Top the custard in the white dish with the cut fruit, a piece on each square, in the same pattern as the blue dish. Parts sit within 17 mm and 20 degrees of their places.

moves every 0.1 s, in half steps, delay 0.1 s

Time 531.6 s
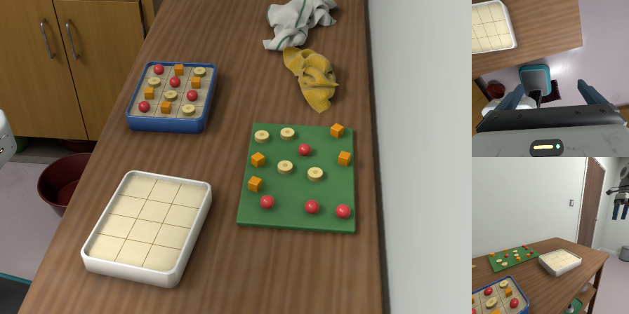C542 R397641381500600499471500404110e343562454

hold
B504500504
B513500515
B524501531
R507502501 B533501545
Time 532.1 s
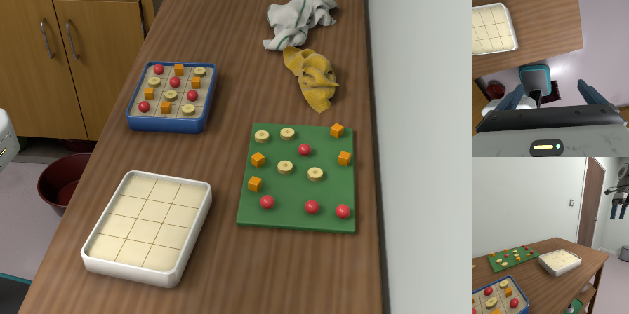C542 R401641381501600499472500404110e345562454

B538501554
B538502559
B533502556
B523502545
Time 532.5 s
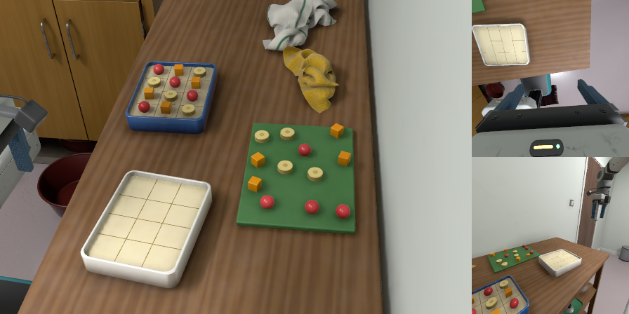C542 R427641387500600500483500401110e362562453

hold
hold
R494498500
hold
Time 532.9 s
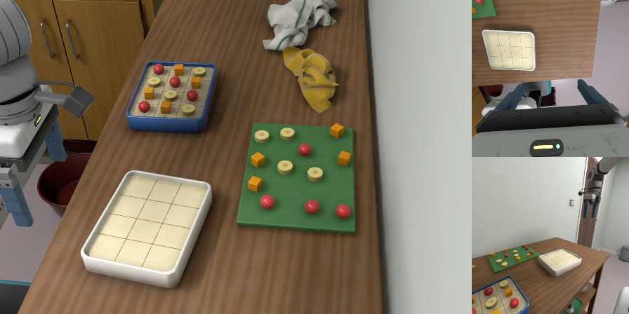C542 R435641390500600499488499401110e369562453

hold
hold
R498498501
hold
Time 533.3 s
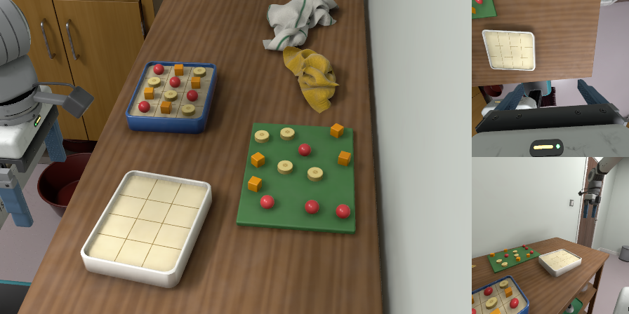C542 R435641390500600500488500401110e369562453

hold
hold
R514506513500500500460 B500500500
R530514527500500500460
R550524546500502500460
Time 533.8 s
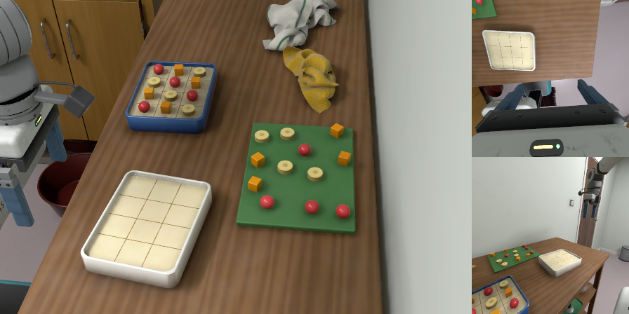C542 R436641391500600500488500401110e369562453

R562530560500504500460
R570532568500502500460
R575532569500502500461
R573534569500504500500
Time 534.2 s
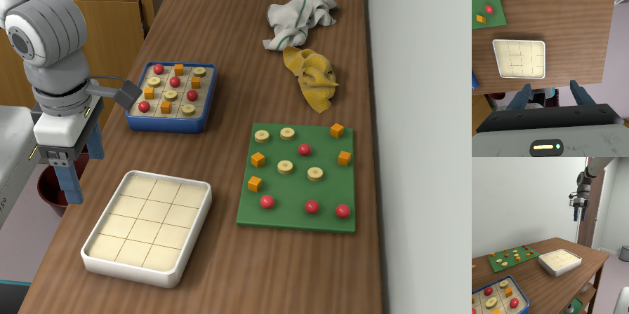C542 R448647403500600499487499401075e374563453

R572534567
R572534567502502499500
R573534569502504499500
R575534569
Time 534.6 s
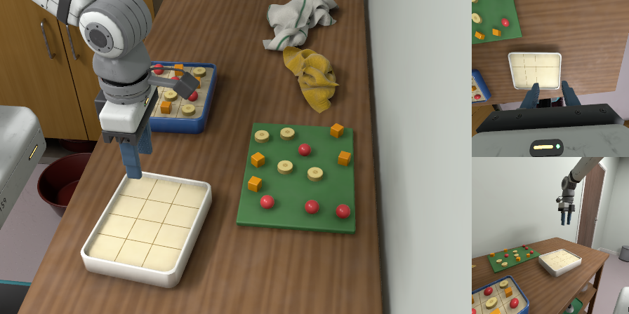C542 R464655418499600499484499401045e384566453

R573534569499504498500
R572534567
R572534567502504499500
R572534567502504499500
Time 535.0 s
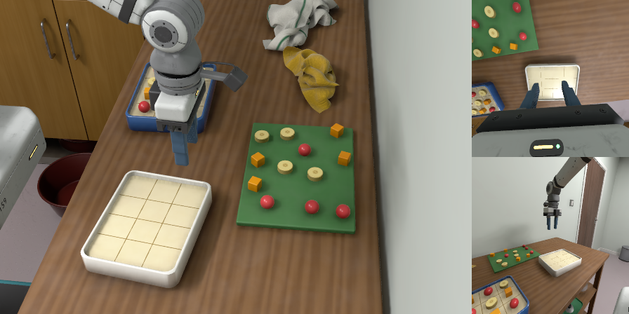C542 R480662433500600499482499402045e396570455

R572536567
R572536567499504498500
R572538567
R570542568500504500500
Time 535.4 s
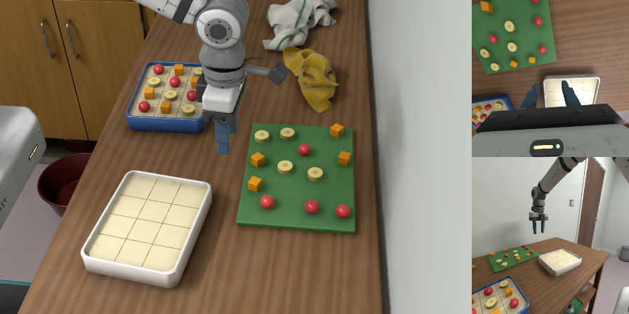C542 R496670448500600499479499402045e410577459

R570544566
R566548561502502499500
R561552556501502498500
R548548547
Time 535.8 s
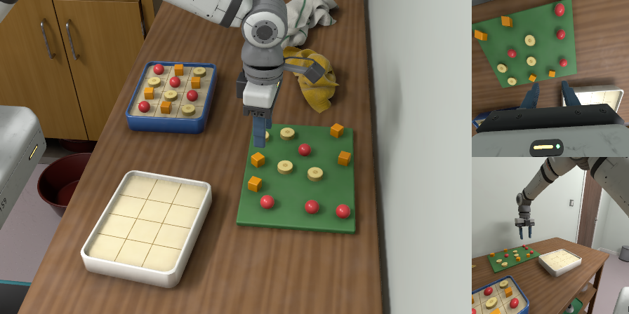C542 R511679462499600500477499403045e424588464

R539540537499502498500
R527530524
R516520514
R506508509
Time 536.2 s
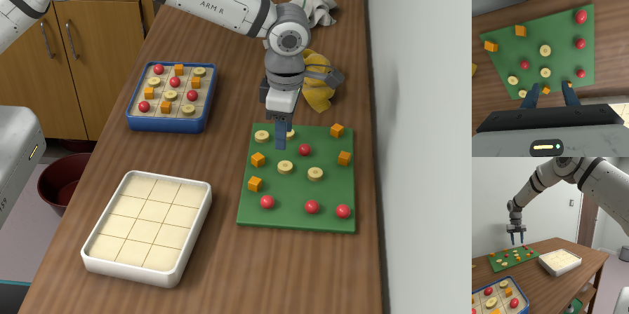C542 R519689471500600499475499403045e432597468

hold
hold
hold
hold
R500516500
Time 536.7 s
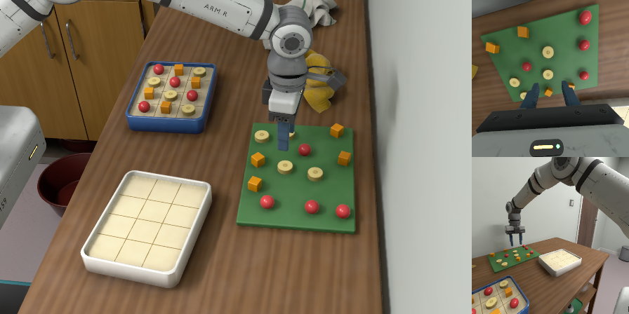C542 R520690472500600500475500403045e433598468

R501534502
R501556504
R502566506
R499566504
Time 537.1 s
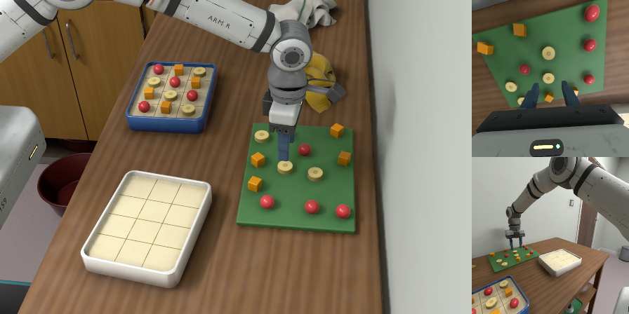C542 R521699472500600500475500403045e435601468

R499552502500500500497
R498536501500500500496
R500520500
R500510500500500500497
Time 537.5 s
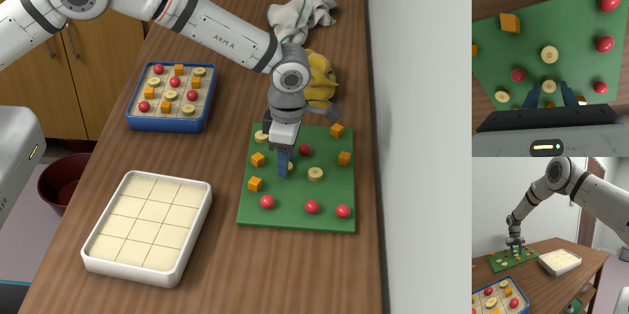C542 R520709473500600500475499403041e439606469

hold
R500500500500500500497
R500498500
R500498500500500500497
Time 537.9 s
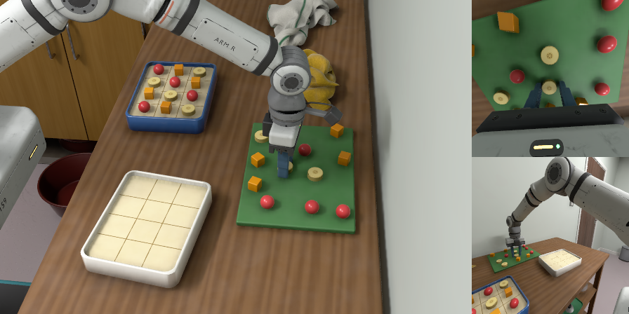C542 R521710473500600500476499403035e439607469

hold
R500500500500500500497
hold
hold
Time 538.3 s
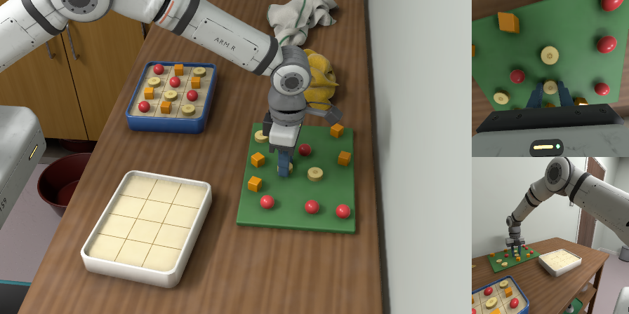C542 R521710473500600499476499403030e439607469

R500480500500500500497
R498456499
R488428487502500499496
R472418472500500500509
